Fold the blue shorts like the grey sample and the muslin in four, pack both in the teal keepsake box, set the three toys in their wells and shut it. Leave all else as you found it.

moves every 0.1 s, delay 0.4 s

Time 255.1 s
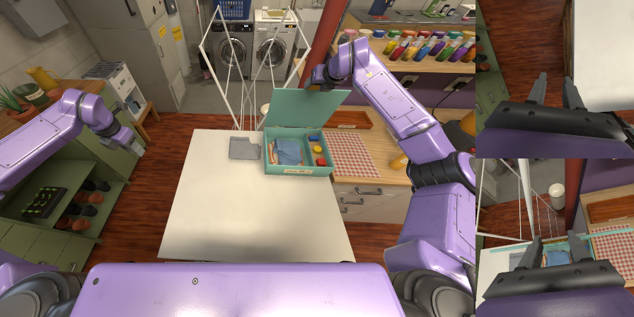C555 R570585397503573568600500495050e608574292 L403617341504599513595500469033e365571259 E500555

R500503486500500500500
R500506479
R500507475
R499509472500500500500
R499511470
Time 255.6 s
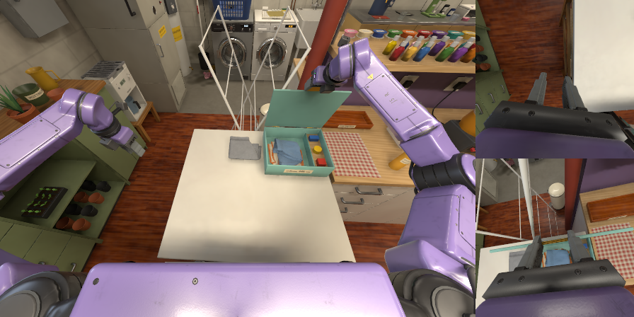C555 R570585395503573568600500495050e609574290 L403617341504599513595500469033e365571259 E500555

R499513469
R499515469500500500500
R499516469
R499518470
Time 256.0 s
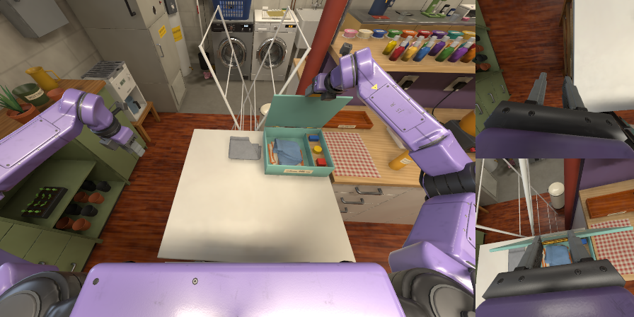C555 R570588388503573569600500495050e614575285 L403617341504599513595500469033e365571259 E500555

R499519471500500500500
R499520472
R499521473
R499522474500500500500
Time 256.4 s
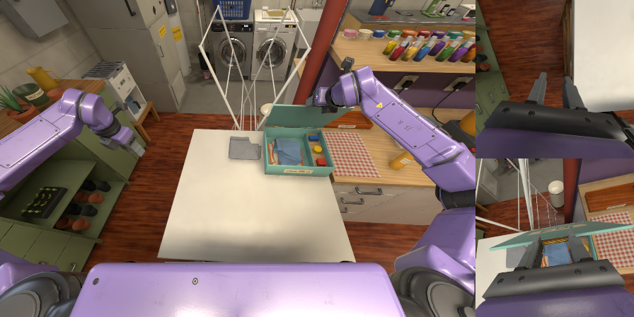C555 R569592377504572570600500495050e620576277 L403617341504599513595500469033e365571259 E500555

R499523475
R499525476
R499525477500500500500
R499526478
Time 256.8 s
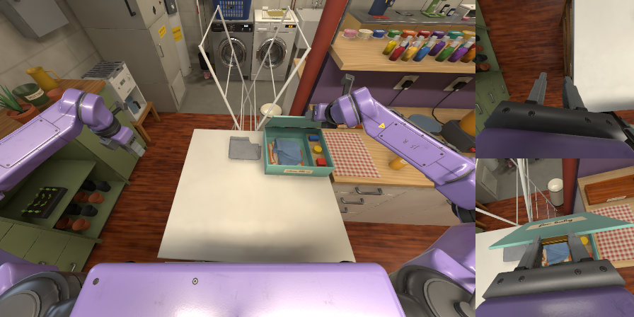C555 R569600367504571570600500495050e625577268 L403617341504599513595500469033e365571259 E500555

R499527479501500500500
R499528481
R499529481501500500500
R499529483501500500500
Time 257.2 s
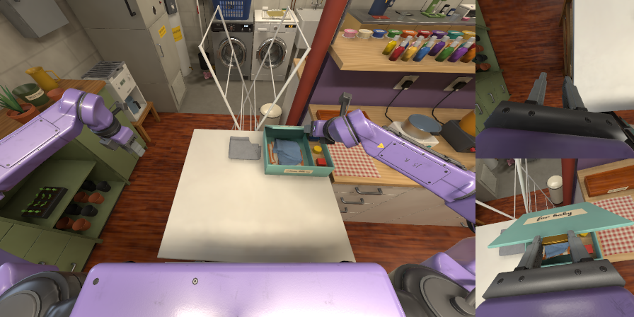C555 R568608359504570571600500495050e627577261 L403616341504599513595500469033e365571259 E500555

R499529485501499500500
R499529486502500500500
R499529488502500500500
R499529489
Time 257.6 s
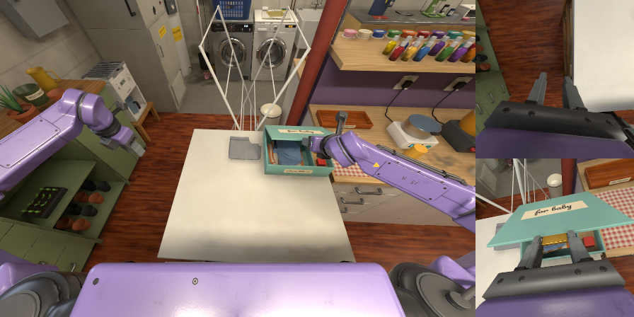C555 R568616353504569572600500494050e628577257 L403616341504599513595500469033e365571259 E500555

R499527491501499500500
R499527492501500500500
R499525493502500500500
R499524494
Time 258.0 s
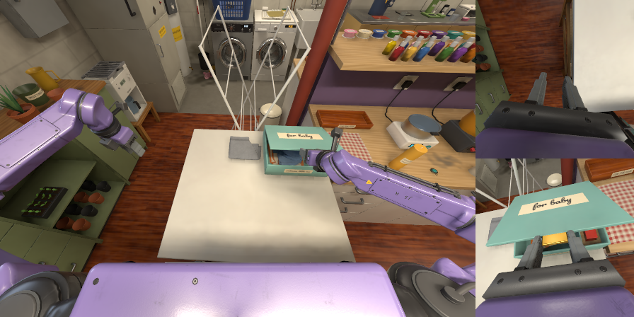C555 R568628347504566575600500494050e629578253 L403616341504599513595501469033e365571259 E500555

R499521495501499500500
R499519496e499508499
R499516497
R499514497500499500500
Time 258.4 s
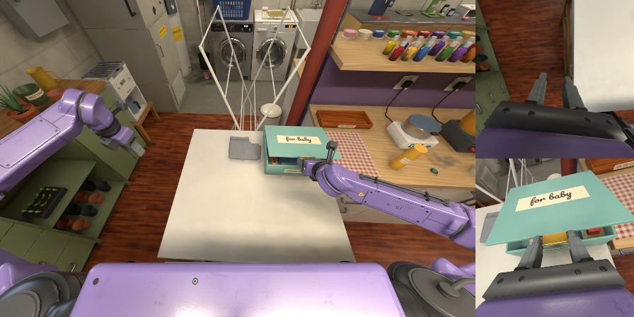C555 R567637345504564577600500494050e629580253 L403616341504599513595501469033e365571259 E500555

R499509498
hold
hold
hold
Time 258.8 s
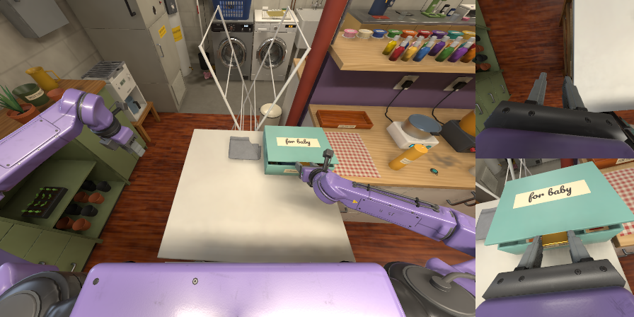C555 R567643344504563577600500494050e629582253 L403617341504599513595501469033e365571259 E500555

hold
R499502499
R499505499500500500500
R499507499
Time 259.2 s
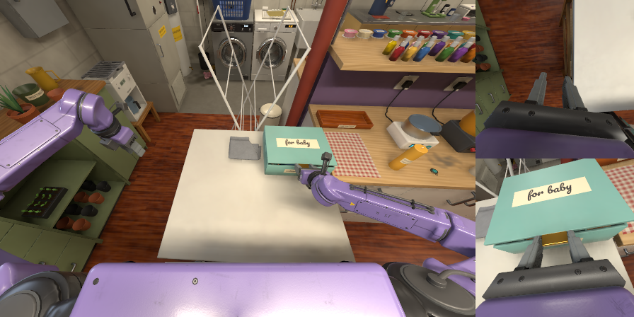C555 R567645343504563578600500495050e628583253 L403617341504599513595501469033e365571259 E500555

R499507499
R499507499500500500500
R499507499
R499506499
R500505499
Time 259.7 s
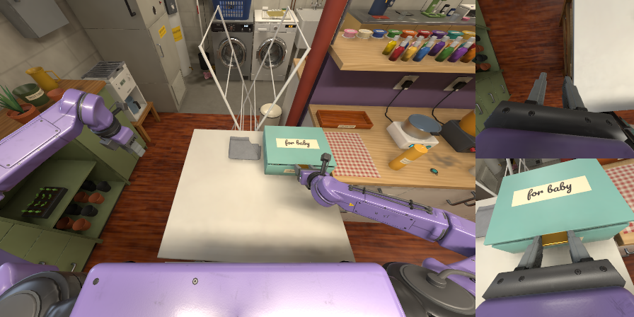C555 R567647343504562578600500494050e628584253 L403617341504599513595501469033e365571259 E500555

R499504499
R499503499
R499503499
R499503499500499500500
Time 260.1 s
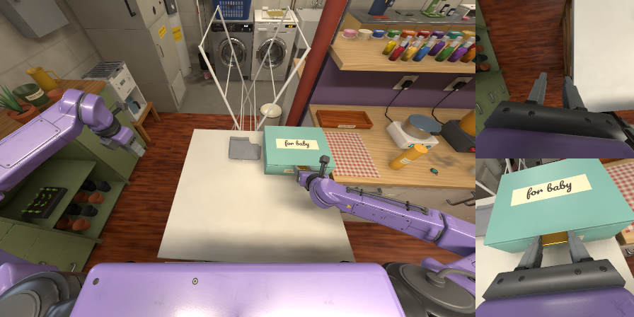C555 R567649343504562579600500494050e628585254 L403617341504599513595501469033e365571259 E500555

hold
hold
hold
R499502499499499500510
